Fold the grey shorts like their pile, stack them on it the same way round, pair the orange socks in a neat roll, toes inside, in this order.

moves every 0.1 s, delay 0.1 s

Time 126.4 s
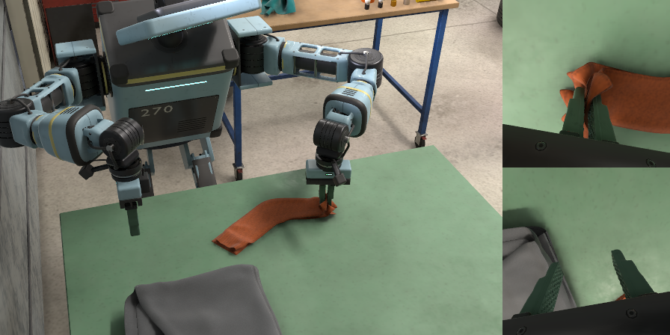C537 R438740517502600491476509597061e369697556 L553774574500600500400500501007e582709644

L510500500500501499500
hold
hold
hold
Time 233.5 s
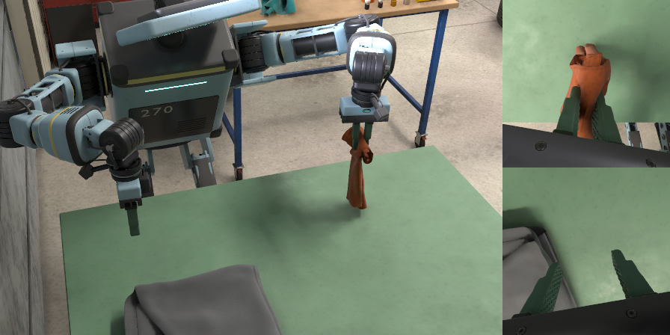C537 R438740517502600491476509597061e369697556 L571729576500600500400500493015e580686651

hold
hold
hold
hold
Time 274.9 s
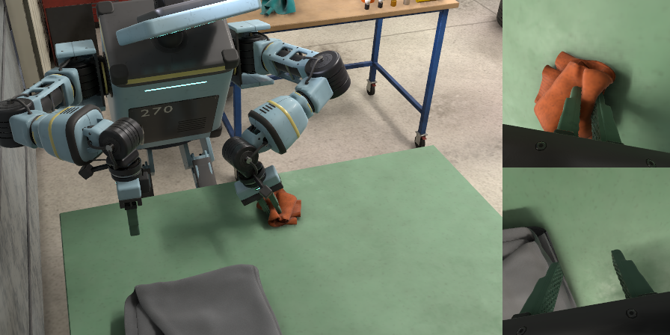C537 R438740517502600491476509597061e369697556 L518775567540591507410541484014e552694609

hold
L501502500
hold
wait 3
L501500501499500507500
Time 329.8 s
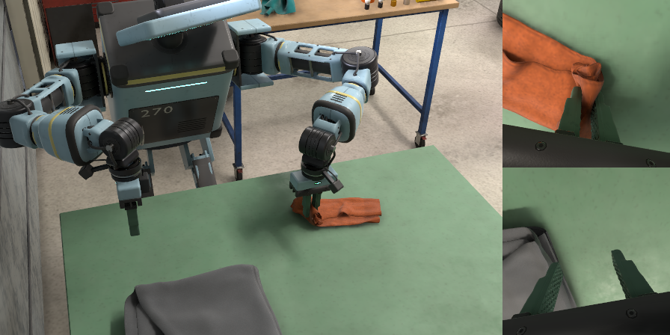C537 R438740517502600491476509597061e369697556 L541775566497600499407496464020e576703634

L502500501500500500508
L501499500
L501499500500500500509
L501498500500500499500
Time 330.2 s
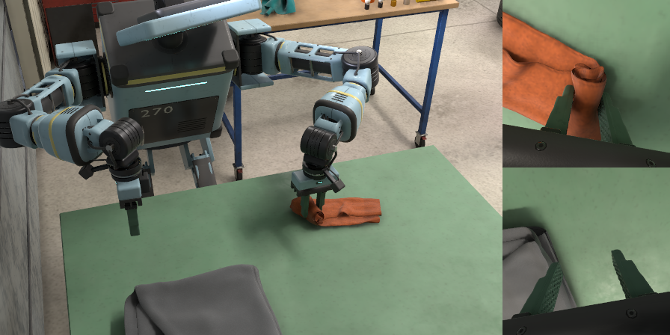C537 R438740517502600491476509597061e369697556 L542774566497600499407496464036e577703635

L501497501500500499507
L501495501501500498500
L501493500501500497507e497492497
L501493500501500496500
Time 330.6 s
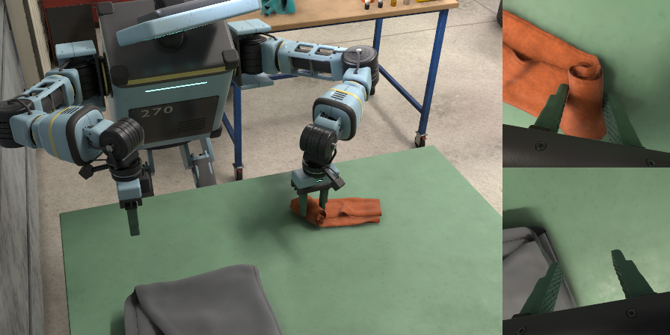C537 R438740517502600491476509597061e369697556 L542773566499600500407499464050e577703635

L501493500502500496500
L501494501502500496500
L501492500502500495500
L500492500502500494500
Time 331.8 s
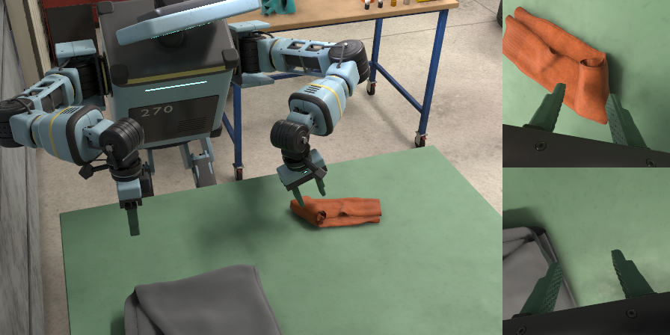C537 R438740517502600491476509597061e369697556 L542762566531594512412534467051e567693623

hold
hold
hold
L499503501502496498505
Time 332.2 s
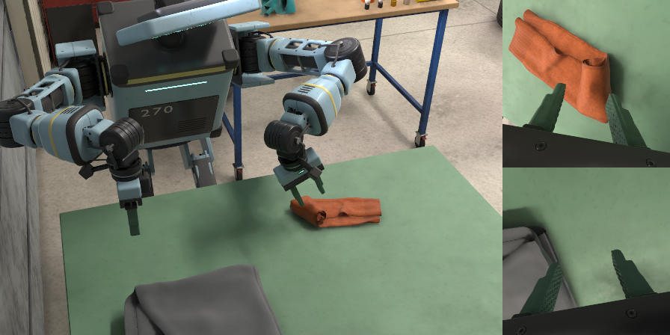C537 R438740517502600491476509597061e369697556 L541761566535593513413538467051e564691621

L498505501503493495510
L497506500503492494500
L498506500502492494505
L499507501502494495500
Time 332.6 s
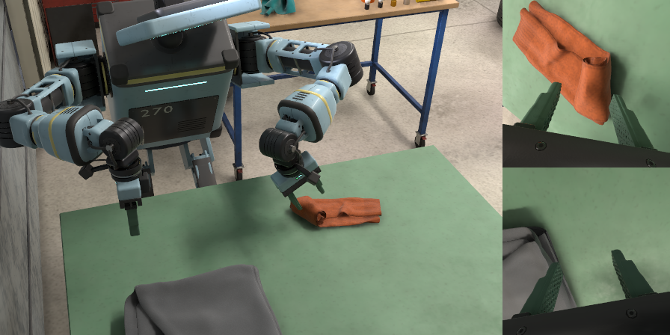C537 R438740517502600491476509597061e369697556 L540763566540589520420545460066e561692617

L499506501502495496505
L499506500502496497500
L499507500501497498500
L500507501
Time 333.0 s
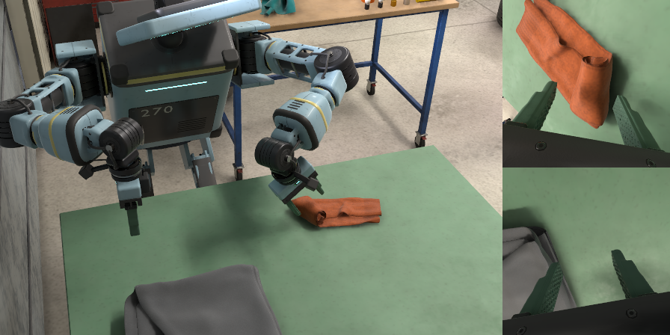C537 R438740517502600491476509597061e369697556 L540766566543586526426550456071e557694613

L501507500
L501507500
L501507501
L501507501500500499500
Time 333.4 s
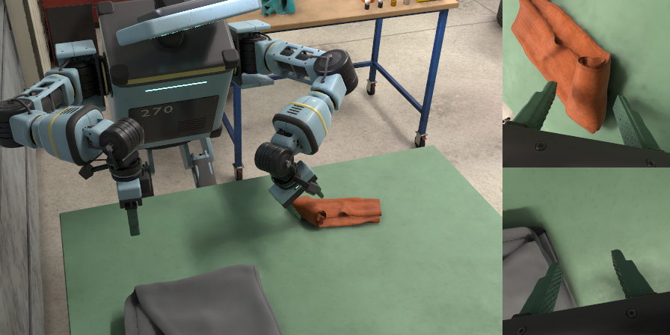C537 R438740517502600491476509597061e369697556 L540769566543586526426551456071e557695613

L502507501
L502506501
L502505501500500500492
L502504501
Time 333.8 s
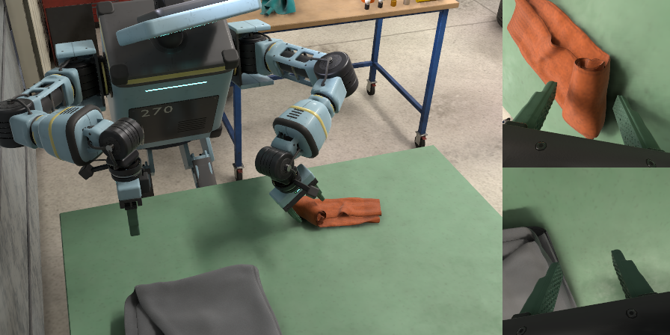C537 R438740517502600491476509597061e369697556 L541772567544586526427551455071e557697613

L502503501500500500493
L501502501500500500493
L501502500501500500493
L501502500501500499493
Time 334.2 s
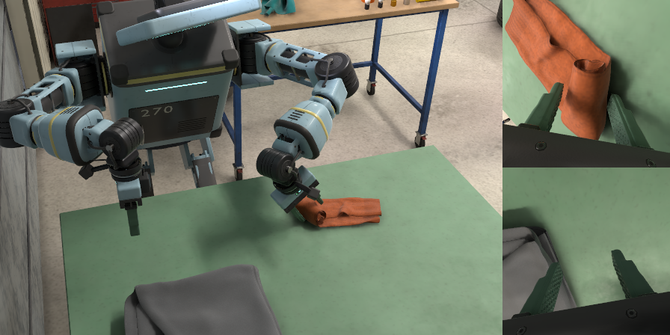C537 R438740517502600491476509597061e369697556 L542773567544586527427552456053e558698613

L501501501501500499493
L501501501501500498493
L501501500501500498493
L500501500501500498493
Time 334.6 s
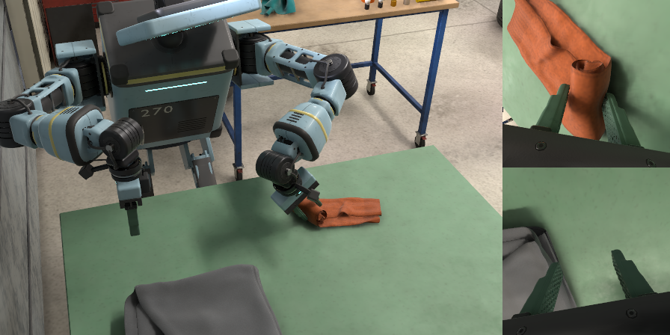C537 R438740517502600491476509597061e369697556 L542774567546584528428554457039e557698612

L500500500501500499493
L501500501500500499493
L501500501500500499493
L500499500500500500493
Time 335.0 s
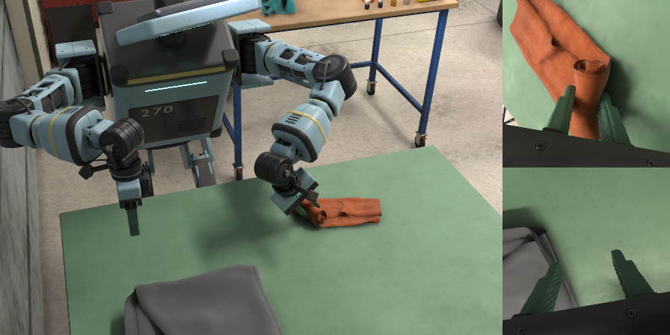C537 R438740517502600491476509597061e369697556 L542774568548583529429556457025e556698611

L500499500500500500493
hold
hold
L500500500500500500493
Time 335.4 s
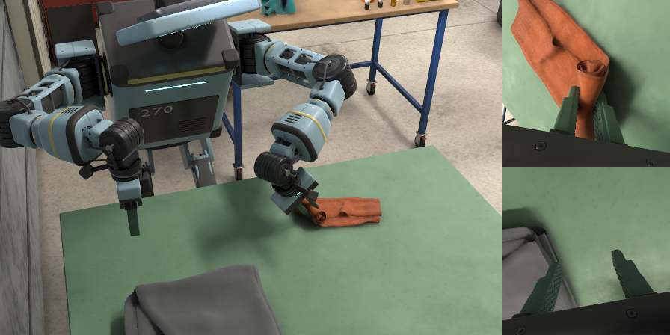C537 R438740517502600491476509597061e369697556 L542773568548583529429556457019e557698611

hold
L500499500500500500494
hold
hold
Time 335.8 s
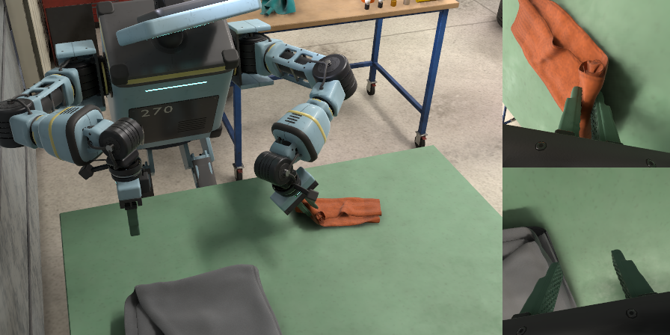C537 R438740517502600491476509597061e369697556 L542773568548583529429556457013e557698611

hold
L500501500500500500495
L500500500500500500504
hold
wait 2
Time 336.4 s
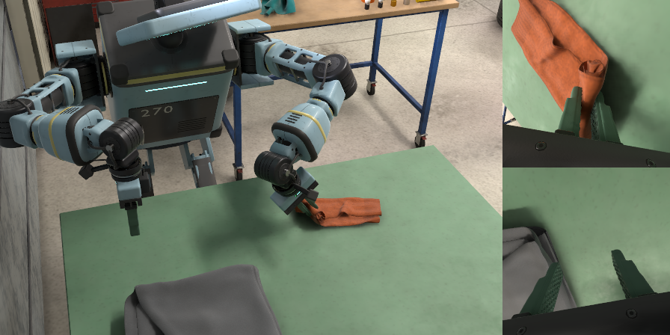C537 R438740517502600491476509597061e369697556 L542773568548583529429556457013e557698611

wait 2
L501500500497502506500e509495509
L503499501494503512500
L504498501492503514500
L503499501492504514500
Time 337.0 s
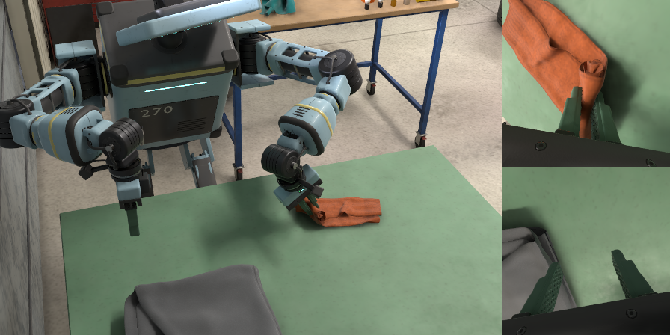C537 R438740517502600491476509597061e369697556 L543773568539589522422545456013e561697615

L502499501492504514500
L502500500493504515500
L503500500493503515500
L504500501493503515500
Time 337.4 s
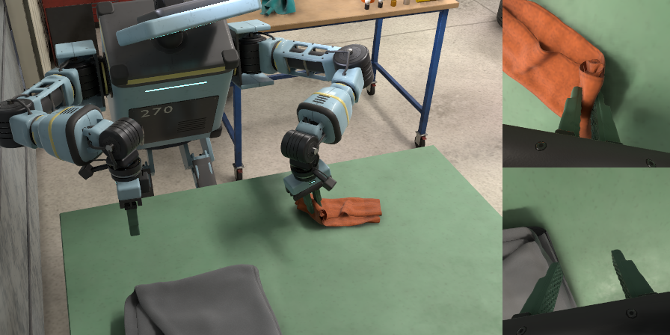C537 R438740517502600491476509597061e369697556 L544772568519598510412522457013e570698626

L504500501493504515500e517506526
L503500501493504515500e515506525
L503499501493503516500
L503500501494504516500
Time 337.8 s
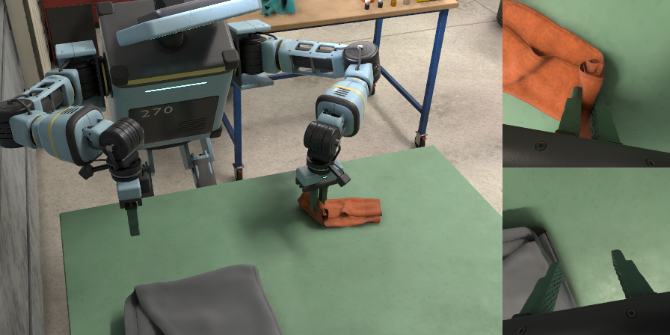C537 R438740517502600491476509597061e369697556 L546772569497600498408497461012e578701637

L504500501494504516500
L504500500494504517500
L504500500495504517500
L504500501495504516500
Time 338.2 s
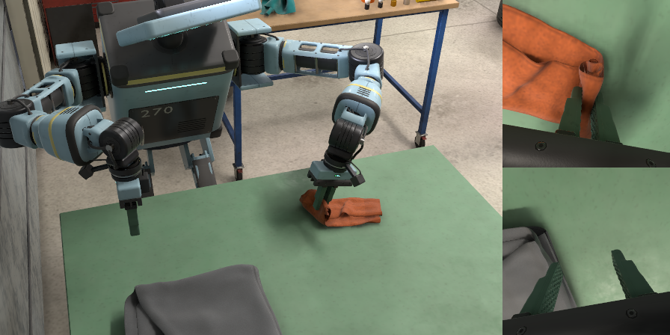C537 R438740517502600491476509597061e369697556 L548772569472596490410470467012e583706647

L503500501494504516500
L503500500494504515500
L503500500495503514500e502507507
L503500500496503514500
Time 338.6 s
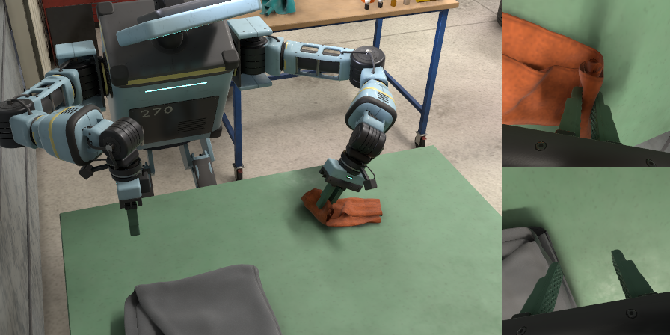C537 R438740517502600491476509597061e369697556 L549772569450586485418448476012e585712653

L503500500496503514500
L502500501497503513500
L502500500497503512500
L502500500497503512500
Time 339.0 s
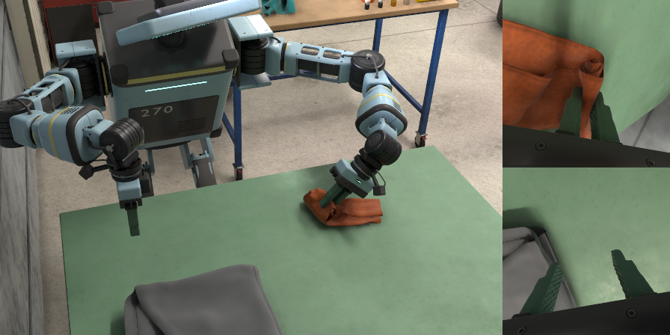C537 R438740517502600491476509597061e369697556 L551772569434573483429432482012e585715654

L502500500498503512500
L502500500498503511500
L501500500498502506504
hold
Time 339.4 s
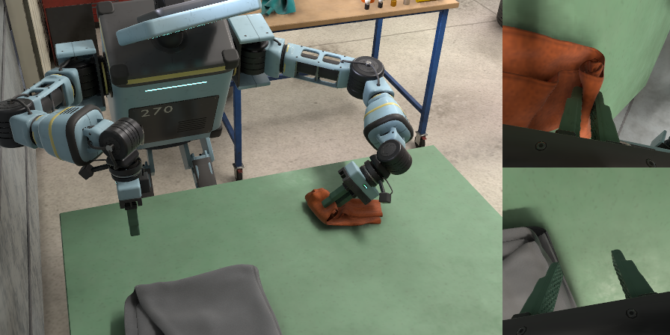C537 R438740517502600491476509597061e369697556 L552772569422561484441421488012e584720653

hold
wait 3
L499499500500500501508
L499499500500500501510
L499499500500500500507
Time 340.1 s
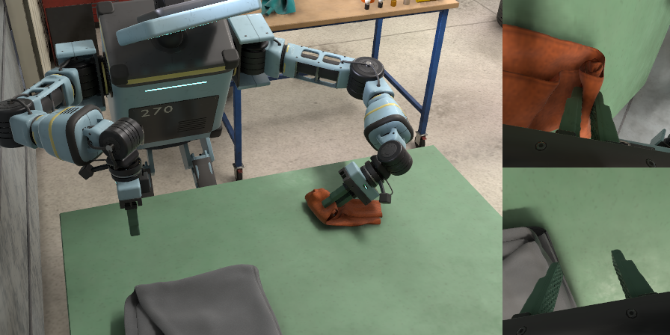C537 R438740517502600491476509597061e369697556 L551772569422560484441420488013e584720653

L499498500500500500505
L499498500
L499498500500500499510
L499497500
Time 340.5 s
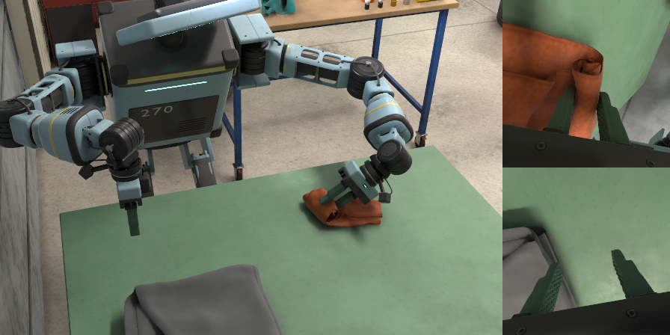C537 R438740517502600491476509597061e369697556 L551771569422560484441420488027e584720653

L499497500501500499503
L501497500501500498500
L503498500501500497504
L505498501501500497500
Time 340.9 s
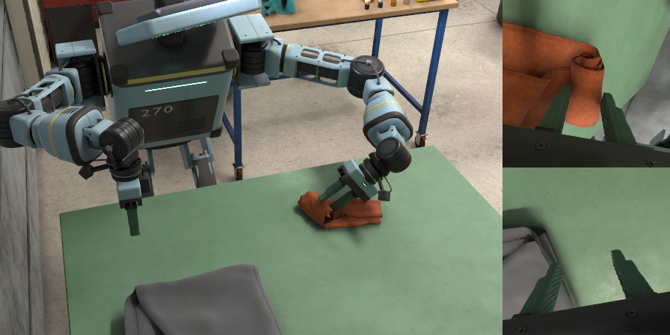C537 R438740517502600491476509597061e369697556 L551770569423562484439422487037e584719653

L506497502500500497503
L507497502500500497500
L507497501501500497503
L507497501501500497500
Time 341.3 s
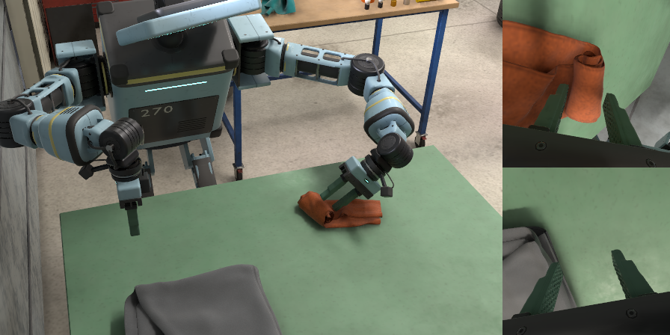C537 R438740517502600491476509597061e369697556 L553769570426566485436425487044e585718654

L507497501501500497500
L508496502501500497500e500493502
L507495502500500497505e501493502
L506495501500500497500
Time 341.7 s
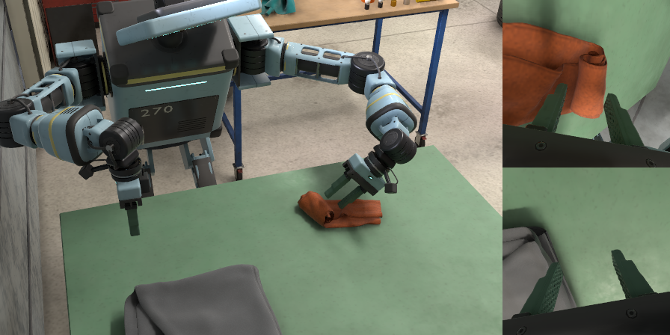C537 R438740517502600491476509597061e369697556 L557767571429569486432428486047e585716654

L505495501501500497503
L503493500501500496500
L501494501501500495500
L500493501501500495500
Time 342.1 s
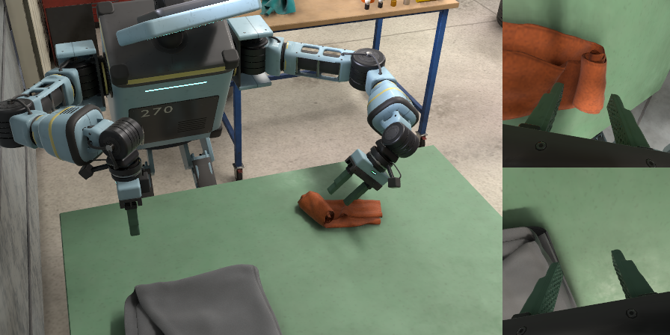C537 R438740517502600491476509597061e369697556 L559765571433573486429431485055e585714654

L500492500501500494505
L500491500501500493500
L500491500501500494500
L500495500501500496500
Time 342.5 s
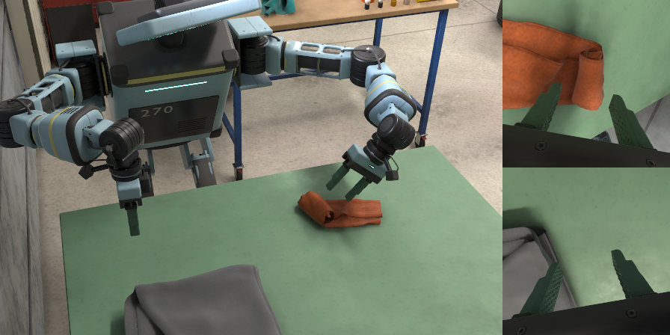C537 R438740517502600491476509597061e369697556 L559761571440579487423439484060e585711655

hold
hold
L493499499502497495495
L487498498503495489500
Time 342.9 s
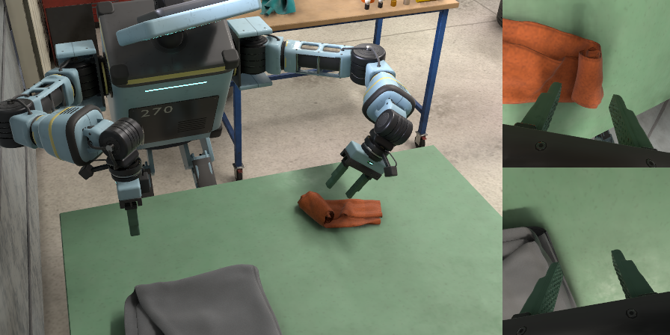C537 R438740517502600491476509597061e369697556 L559760571443581488421441483060e585710655

L485497498503495486495
L487499498503495487500
L488500497503495488495e497488490
L488500497504495488500e495487489
